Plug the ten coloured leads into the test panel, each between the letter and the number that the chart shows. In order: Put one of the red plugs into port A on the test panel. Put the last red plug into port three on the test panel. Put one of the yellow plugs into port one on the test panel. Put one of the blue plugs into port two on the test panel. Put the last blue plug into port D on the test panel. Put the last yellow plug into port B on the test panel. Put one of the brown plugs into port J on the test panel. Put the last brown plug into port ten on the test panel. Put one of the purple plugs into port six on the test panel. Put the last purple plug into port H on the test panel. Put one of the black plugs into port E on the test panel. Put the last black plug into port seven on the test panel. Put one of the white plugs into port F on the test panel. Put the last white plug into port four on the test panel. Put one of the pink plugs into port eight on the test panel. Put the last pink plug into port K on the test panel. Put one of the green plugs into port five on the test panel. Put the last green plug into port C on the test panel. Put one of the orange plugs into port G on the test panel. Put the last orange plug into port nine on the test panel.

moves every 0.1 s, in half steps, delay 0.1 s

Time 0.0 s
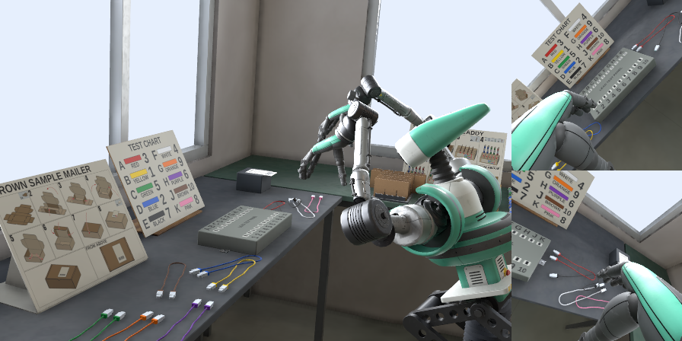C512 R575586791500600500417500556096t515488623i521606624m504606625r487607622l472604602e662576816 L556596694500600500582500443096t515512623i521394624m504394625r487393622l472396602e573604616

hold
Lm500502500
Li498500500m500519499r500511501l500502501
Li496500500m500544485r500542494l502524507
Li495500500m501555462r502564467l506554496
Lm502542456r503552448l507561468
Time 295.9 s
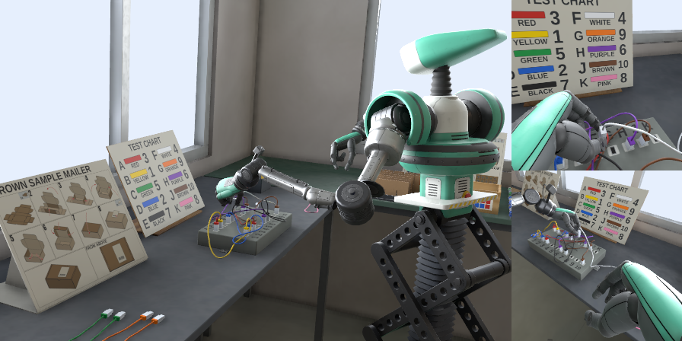C512 R583607793495587450400499507009t515529624i515564625m507543574r490541566l479539560e685591848 L492635751518579559595501470002t514466624i516442626m507456564r490457557l478459552e575606667

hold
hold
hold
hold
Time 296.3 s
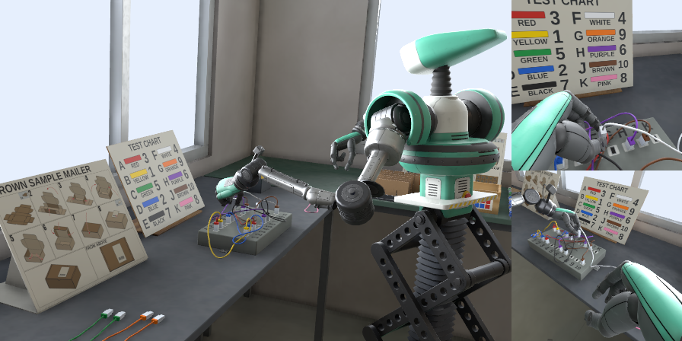C512 R583607793495587450400499507009t515529624i515564625m507543574r490541566l479539560e685591848 L492635751518579559595501470002t514466624i516442626m507456564r490457557l478459552e575606667

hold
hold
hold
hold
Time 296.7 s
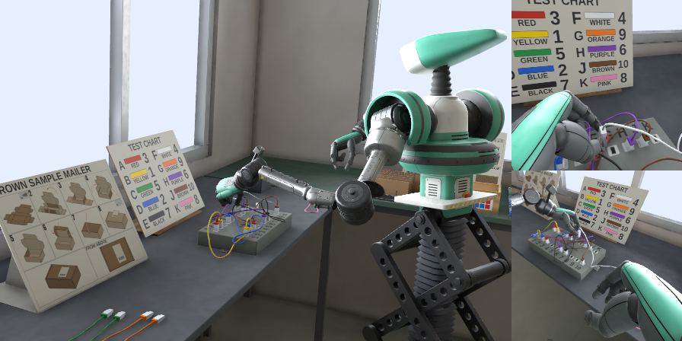C512 R583607793495587450400499507009t515529624i515564625m507543574r490541566l479539560e685591848 L492635751518579559595501470002t514466624i516442626m507456564r490457557l478459552e575606667

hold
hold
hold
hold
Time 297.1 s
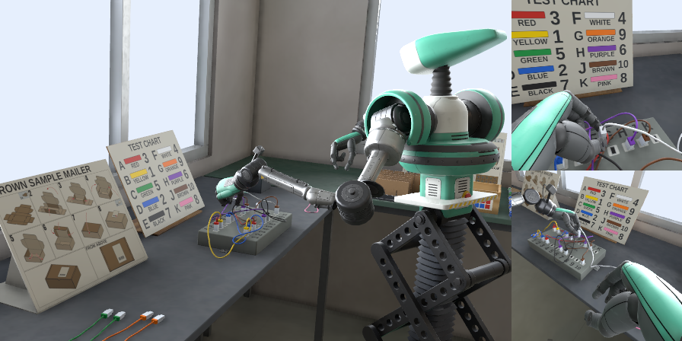C512 R583607793495587450400499507009t515529624i515564625m507543574r490541566l479539560e685591848 L492635751518579559595501470002t514466624i516442626m507456564r490457557l478459552e575606667

Lt500493498m500500501r500501501
hold
hold
hold
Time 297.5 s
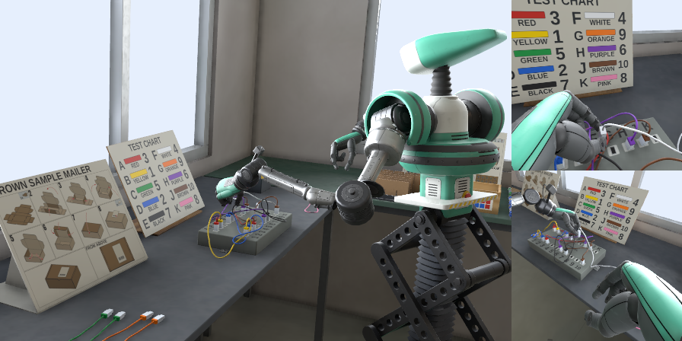C512 R583607793495587450400499507009t515529624i515564625m507543574r490541566l479539560e685591848 L492635751518579559595501470002t513466624i516442626m507456565r490458558l478459552e575606667

hold
hold
hold
L500502500490494501500
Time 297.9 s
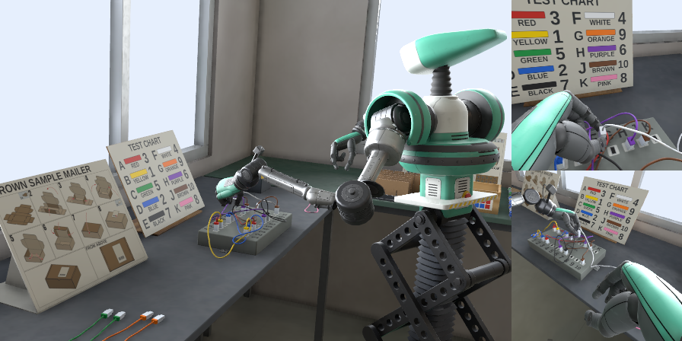C512 R583607793495587450400499507009t515529624i515564625m507543574r490541566l479539560e685591848 L492635751518579559595501470002t513466624i516442626m507456565r490458558l478459552e575606667

L500504498480490502500
L500506498474490501500
L498510498476490501500
L498516498484492502500t502493498
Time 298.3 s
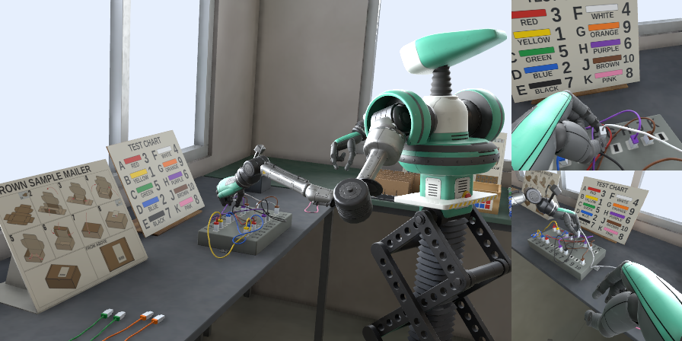C512 R583607793495587450400499507009t515529624i515564625m507543574r490541566l479539560e685591848 L492636751516584553597498474002t513466624i516442626m507456565r490458558l478459552e573604666

L500522498
L506520499
L512514498
L519506496
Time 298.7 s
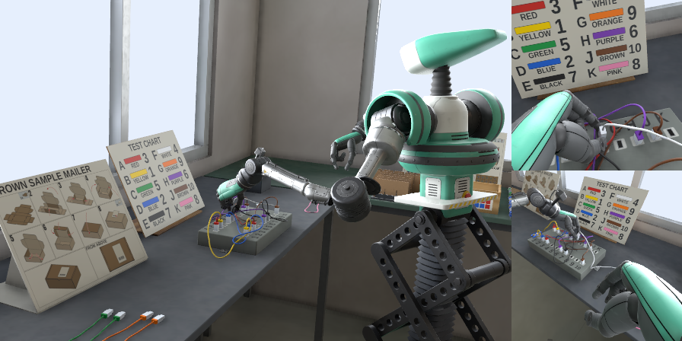C512 R583607793495587450400499507009t515529624i515564625m507543574r490541566l479539560e685591848 L492640750513588545598497478002t514466624i516442626m507456565r490458558l478459552e572604667

L521502495
L517500496
L509500495
L496498498
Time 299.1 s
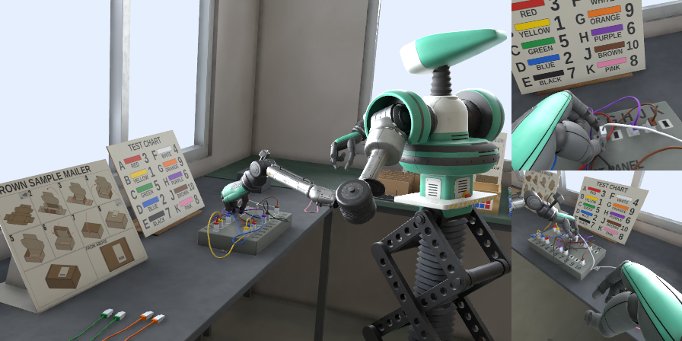C512 R583607793495586450400499507009t515529624i515564625m507543574r490541566l479539560e685591848 L495641749513588545598497478002t514466624i516442626m507456565r490458558l478459552e575605665

L490498501
L492498501
hold
hold
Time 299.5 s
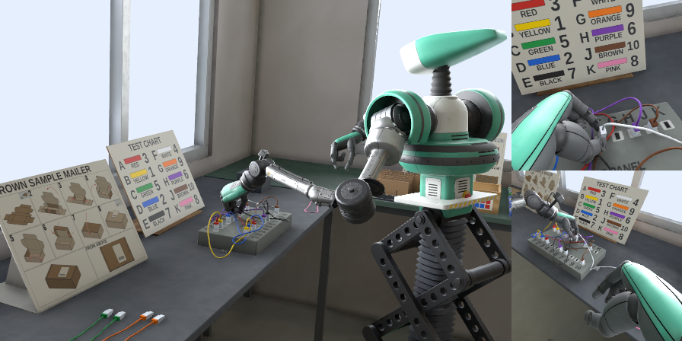C512 R583607793495587450400499507009t515529624i515564625m507543574r490541566l479539560e685591848 L494641749513588545598497478002t514466624i516442626m507456565r490458558l478459552e575605666

hold
L500500498500504502500
L500500498502506502500
L500504498
L500508500
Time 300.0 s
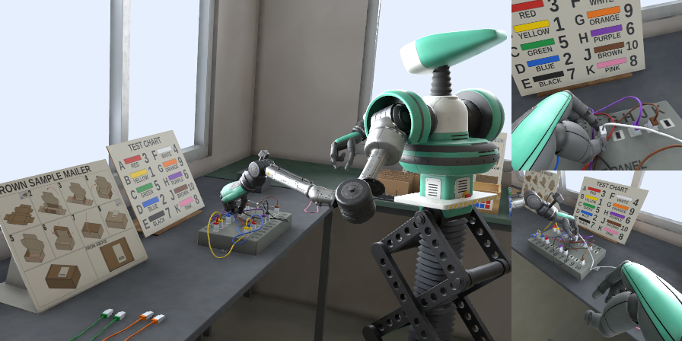C512 R583607793495586450400499507009t515529624i515564625m507543574r490541566l479539560e685591848 L494641749513589545597498476002t514466624i516442626m507456565r490458558l478459552e575605665

L500508498
Lt502492498i501509497
L499506496t502491498i502510497m500500499r500499499
L499506496t502489497i502511496l500500499
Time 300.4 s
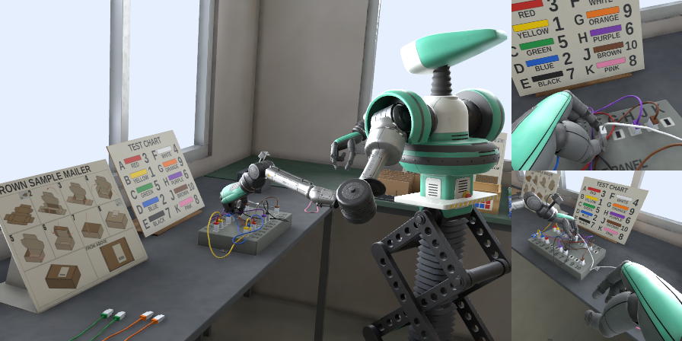C512 R583607793495586450400499507009t515529624i515564625m507543574r490541566l479539560e685591848 L494642749513588545597498476002t514466624i516442626m507456565r490458558l478459552e575605665

L499508496t501488496i502512495r500499498
L500510496t501486496i502514495m500499499
Lt501485495i502515494
hold
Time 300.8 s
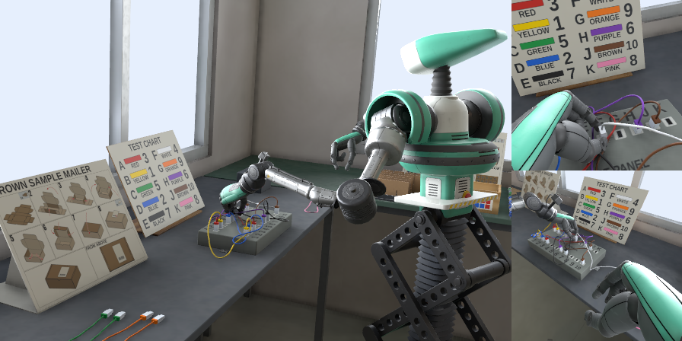C512 R583607793495586450400499507009t515529624i515564625m507543574r490541566l479539560e685591848 L494642748513588545597498476002t515466624i516443625m507456564r490457557l478459551e575605665

hold
Lt502477491i504522490
L500510498t504470487i506529485
L499512496i506530485
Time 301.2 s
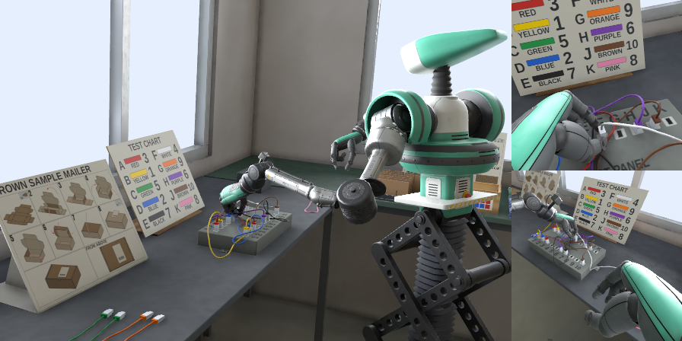C512 R583607793495586450400499507009t515529624i515564625m507543574r490541566l479539560e685591848 L494642748513588545597498476001t515465624i516443625m507455563r490457556l478459551e576605665

L499516496
L499520496t504470486
L500524498
L500526498
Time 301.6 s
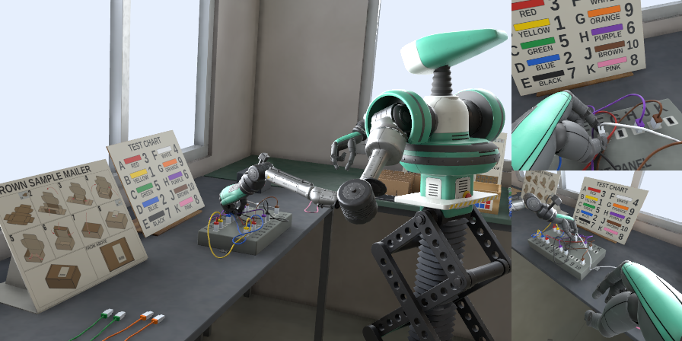C512 R583607793495586450400498507009t515529624i515564625m507543574r490541566l479539560e685590848 L494643748513588545597499476001t515465624i516444625m507455562r490457556l478459551e576605665

L500530498
L500534498498500498500
L500534500
L500534500
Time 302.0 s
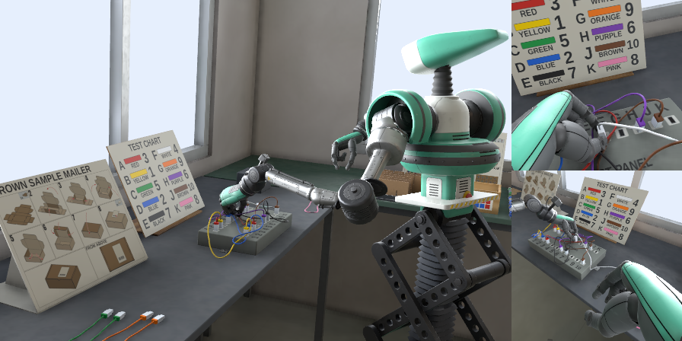C512 R584607793495587450400498507009t515529624i515564625m507543574r490541566l479539560e685590848 L494644747512588545597500476000t515465624i516443625m507455562r490457556l478459551e576605665

hold
hold
L502532500
L502528500t503470487
L502514500t502477491i504521490m500501503r500501502l500500501
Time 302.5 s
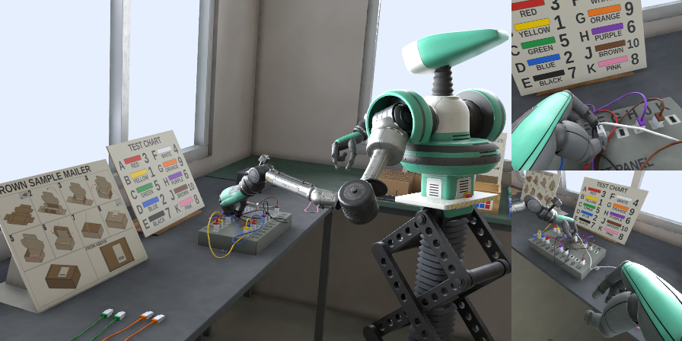C512 R584607793495586450400498507009t515529624i515564625m507543574r490541566l479539560e685591848 L494644747511589545597500475001t516465624i516444625m507455562r490457556l478459551e576605665

L502500502t501493498i501505497m500501504r500501504l500501503
L502500502t500504500i499494500m499501508r500502508l501502507
L502500502t500506500i499493500m499501508l500502505
L502502500t500506500i499493500m499500508l500501504
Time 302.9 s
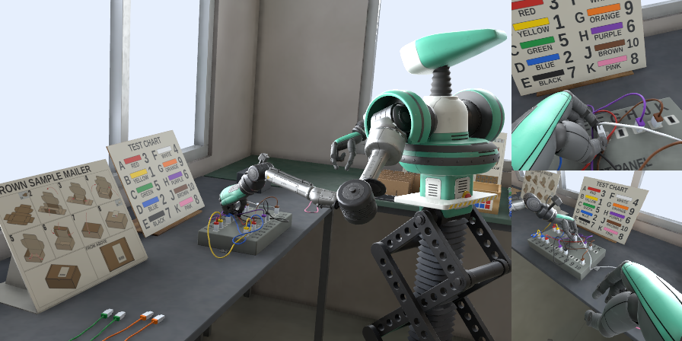C512 R583607793495586450400499507009t515529624i515564625m507543574r490541566l479539560e685591848 L494643748513589544597498475002t515466624i516441625m507456565r490459560l479460554e576605665

L502502500i499496500m500500506r500500502l500500504
L502498502494500501500t500501500i500499500m500499506r500500502l500500504
L502488502488500502500m500499507l500500505
L501476504481500506500m500499507l500500503
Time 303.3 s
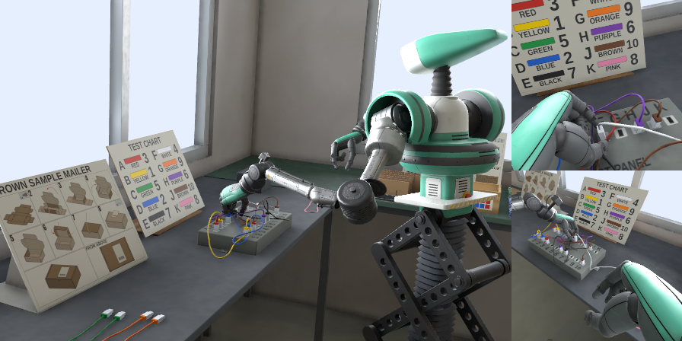C512 R583607793495587450400499507009t515529624i515564625m507543574r490541566l479539560e685591848 L494642748512589543597499476011t515471624i515435625m506457573r490459565l479461559e575605665

L501470504477500507500l501500500e468474496
L501470506479500507500m500500501
L501478504483500504500m500500499l500500498
L502488502m500501498
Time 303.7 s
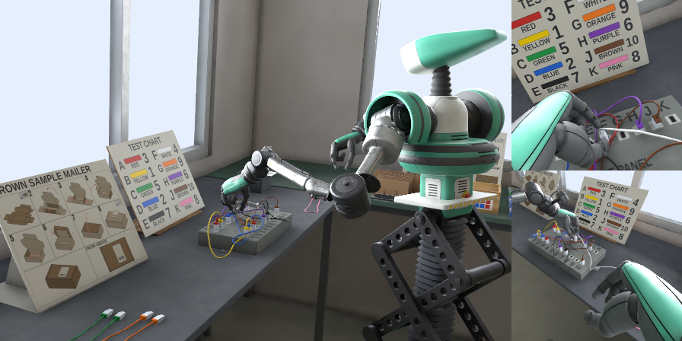C512 R583607793495587450400499507009t515529624i515564625m507543574r490541566l479539560e685591848 L494637748508595530597499476011t515471624i515436625m506456579r490459566l479461561e570601664

L502496500496500500500m500501498l500500499
R500500500 Lm500501498
Lm500501498
Lt500498500i500501500m500500497
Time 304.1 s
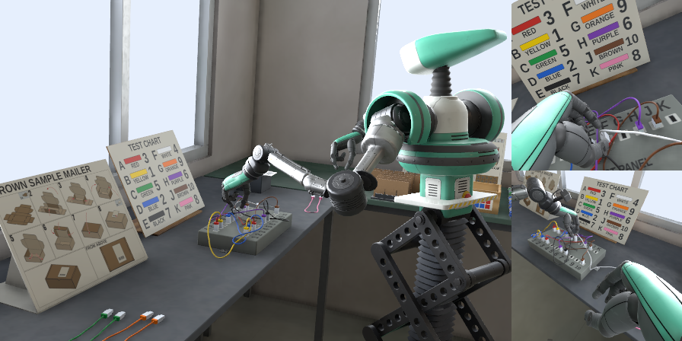C512 R583607793495587450400499507009t515529624i515564625m507543574r490541566l479539560e685591848 L494636748508596526597499476010t515471624i515436625m506457576r490459566l479461560e568600665

Lt500496500i500504500
L500500502
Lt500497500i500504500
Lt500497500i500504500
Lt500497500i500504500
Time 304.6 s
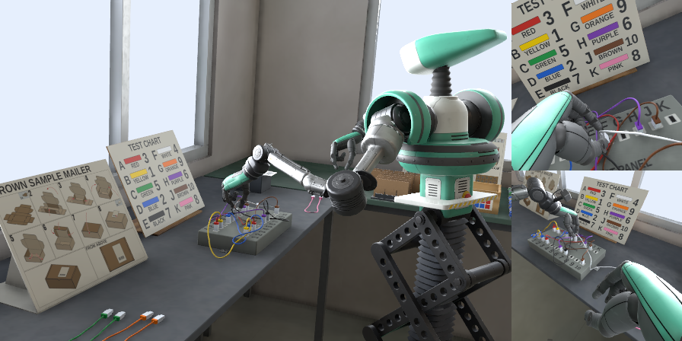C512 R583607793495587450400499507009t515529624i515564625m507543574r490541566l479539560e685591848 L494636748508596526597499476005t515468624i516439625m507457574r490459566l479461560e568599665

Lt500497500i500504500
L502504500t500497500i500504500
L502508500t500497500i501504500
L502512502t500497500i501505500
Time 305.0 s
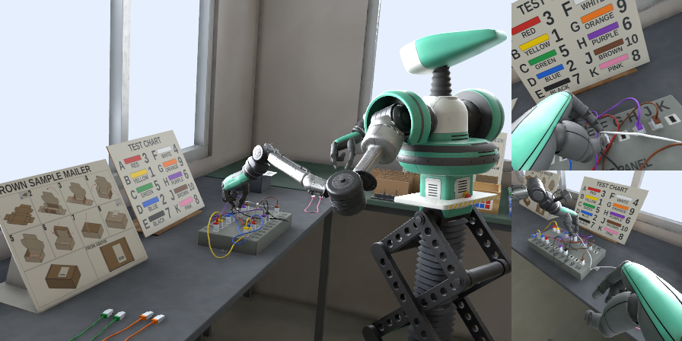C512 R583607793495587450400499507009t515529624i515564625m507543574r490541566l479539560e685591848 L494636749508596526597499476000t515464624i516444625m506457574r490459566l479461560e568600665

L502514502t500497501i501505500
L502518502t500496500i501505499
L502524500t500495500i501505499
L500524498t500494500i500501500
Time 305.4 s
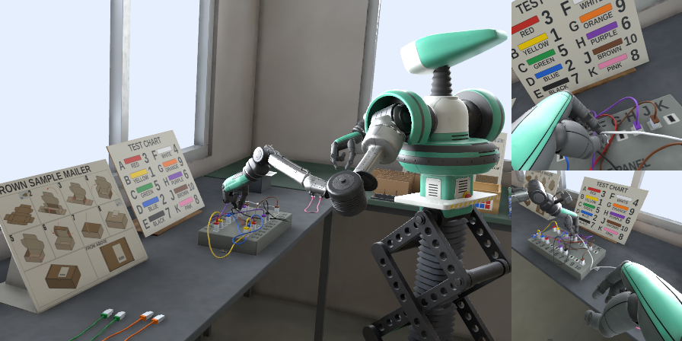C512 R583607793495587450400498507009t515529624i515564625m507543574r490541566l479539560e685591848 L495637749507596527597499476000t515463625i517449626m506457574r490459566l479461560e568600665

Lt500489497i500507498m500500499r500500499l500500499
Lt501481493i502515494m500500497r500500497l500500497
L500522498t502477491i504521491l501500497
Li504520491m500500497r500500497
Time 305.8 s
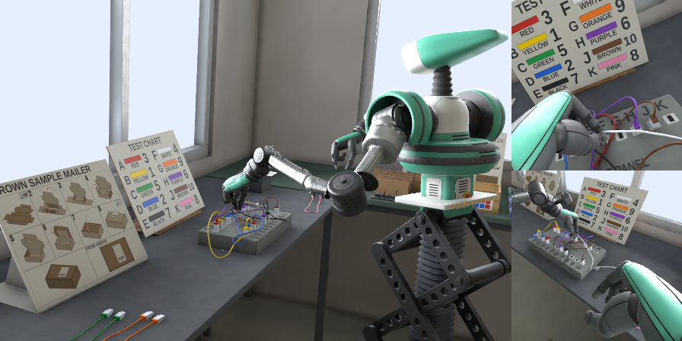C512 R583607793495586450400498507009t515529624i515564625m507543574r490541566l479539560e685591848 L495638749507596527597500476000t515461626i517449626m506457573r490459565l479461559e569600665

Lt502477491m500500497r500500497l501499497
L500516498i504520491m500500497
L502508500m500500497r500500497l500500498
L502502502m500500497r499500497l500500498
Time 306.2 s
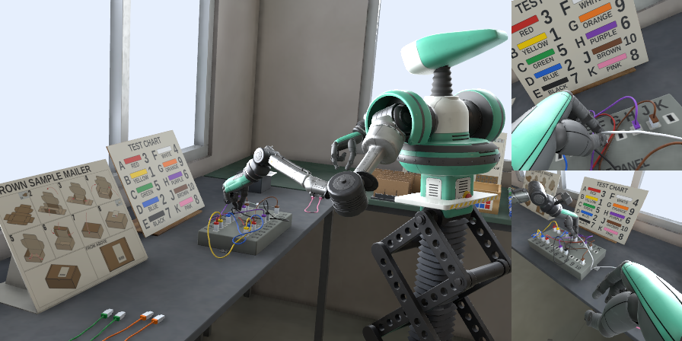C512 R583607793495586450400498507009t515529624i515564625m507543574r490541566l479539560e685591848 L495638749507596527597500476000t515461625i517450625m507456569r491460561l479460555e569600665

L498502502m500500497l500500498
L496504500m500500497r500499497l500499498
L496506500m500500497r500499498l500499498
L496510498m500499498
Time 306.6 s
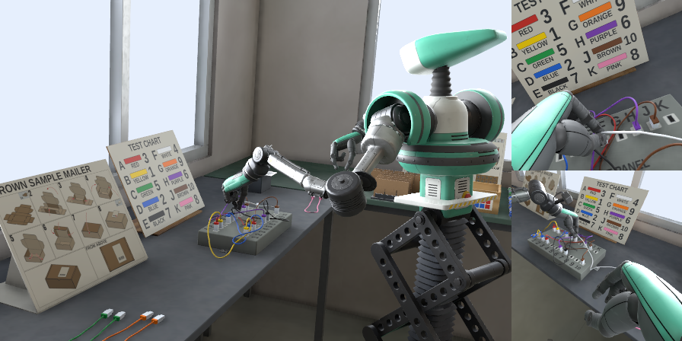C512 R583607793495587450400499507009t515529624i515564625m507543574r490541566l479539560e685591848 L495638749508596526597499476000t515461625i517450625m507456565r490459558l479460553e568600665

L496514498r500499499l500499499
L496520498m500499499
L498526500r500498499
L500528498
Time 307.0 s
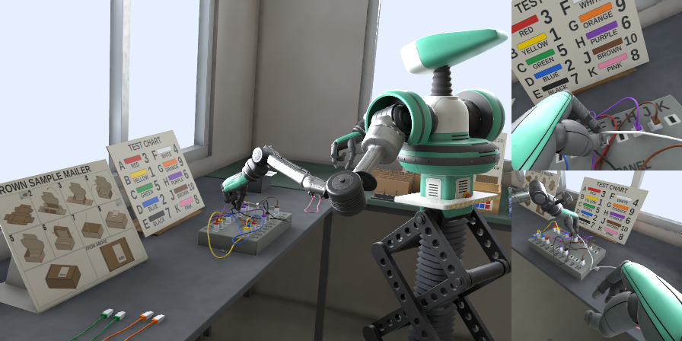C512 R583607793495587450400498507009t515529624i515564625m507543574r490541566l479539560e685591848 L494638749507596527597499476000t515461625i517450625m507455563r490458556l478459551e568600666

hold
hold
hold
L502512500t502479492i504518492
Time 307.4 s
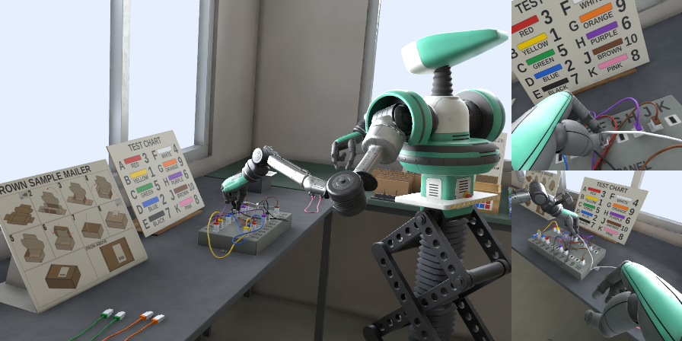C512 R583607793495586450400498507009t515529624i515564625m507543574r490541566l479539560e685591848 L494638749507596527597500476000t515461625i517450625m507455563r490457556l478459551e568600666

L502500502t501489495i502508496m500501504r499500503l500500501
L502498502t500503499i499491501m500502508r500504505l501502506
L502498502t500510499i498487500m500501507r500501507l501502507
Lt500512500i498486500m500500506r500501504
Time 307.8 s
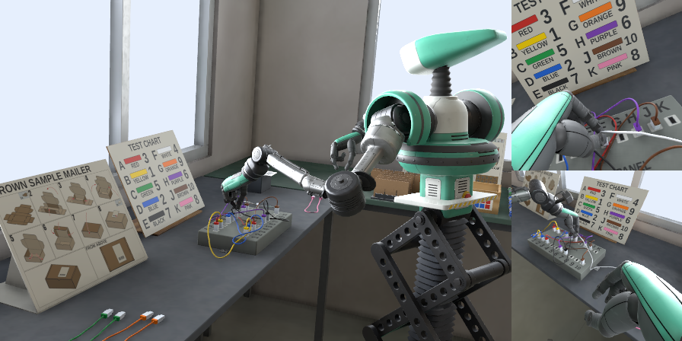C512 R583607793495587450400499507009t515529624i515564625m507543574r490541566l479539560e685591848 L494638750508596526597498476000t515460624i517449625m507456566r490458558l478459553e568600666

L500498500500500502500t500511500i499490500m500500502r500500502l500500504
L502498500494500503500t500504500i500496500m500500502r500500502l500500502
L502496498485500504500t500499500i499500500m500500502r500500502
L502494500483500504500i500501500r500500502
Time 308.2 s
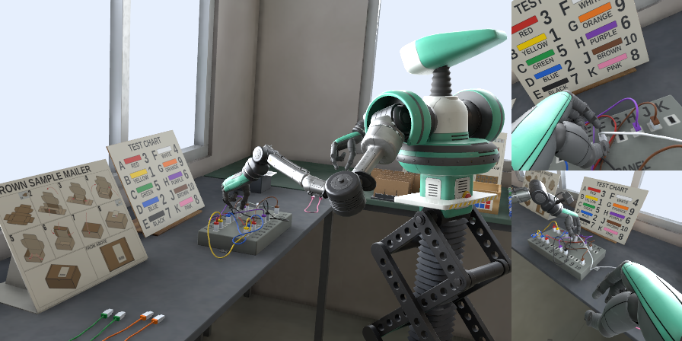C512 R583607793495587450400499507009t515529624i515564625m507543574r490541566l479539560e685591848 L494637750507597525597499476012t515472624i515435625m507457572r490459563l479461559e567600666

L502494500485500504500m500500502r500500502
L502496500492500503500
Lr500501501
hold
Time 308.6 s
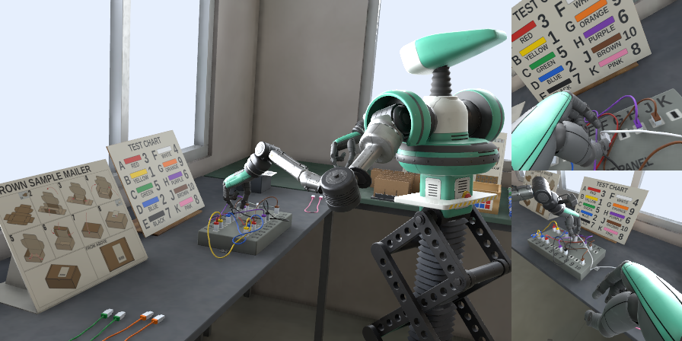C512 R583607793495587450400499507009t515529624i515564625m507543574r490541566l479539560e685591848 L495637749505599515597499476009t515470624i515436625m507457574r490459566l479461560e564598666

hold
Lt500496500i500504500
L502500502
Lt500496500i500505500
Lt500496500i501505500
